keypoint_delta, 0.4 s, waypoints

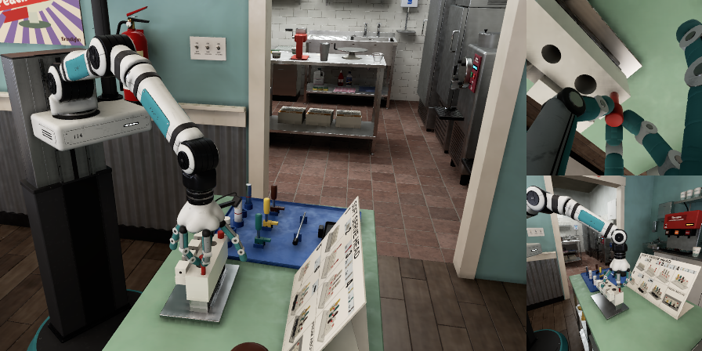R -134 591 897, 0 100 -1, -27 -1 -96, 12, tips 0 -14 145, 89 -29 145, 9 11 146, -8 11 146, -89 -29 145. Camera 756, 0 39 92, 100 -1 0

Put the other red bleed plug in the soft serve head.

R500529500497499487503499511t500512493i500500500m494489493r507491494l500500500
